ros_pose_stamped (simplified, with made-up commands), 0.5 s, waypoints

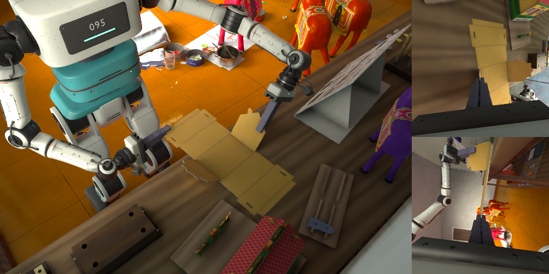R 281 103 3, -6 100 0, -1 0 -100, 1. L 539 325 72, 4 -56 -83, 6 -83 56, 2. Base. Camera 998 -308 951, -49 41 -77, 64 77 0
right_pose: {position: {x: 0.2812, y: 0.1028, z: 0.0025}, orientation: {x: -0.706, y: -0.021, z: 0.025, w: 0.707}}
right_gripper: {position: 0.0009}
left_pose: {position: {x: 0.5387, y: 0.3251, z: 0.0720}, orientation: {x: 0.956, y: 0.032, z: 0.009, w: 0.292}}
left_gripper: {position: 0.0016}
base: {forward: 0.0000, left: 0.0000, turn_left: 0.000}

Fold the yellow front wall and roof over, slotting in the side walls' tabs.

right_pose: {position: {x: 0.2854, y: 0.1027, z: 0.0334}, orientation: {x: -0.703, y: 0.077, z: 0.122, w: 0.697}}
right_gripper: {position: 0.0000}
left_pose: {position: {x: 0.5386, y: 0.3251, z: 0.0730}, orientation: {x: 0.957, y: 0.032, z: 0.011, w: 0.288}}
left_gripper: {position: 0.0000}
base: {forward: -0.0002, left: 0.0000, turn_left: 0.000}
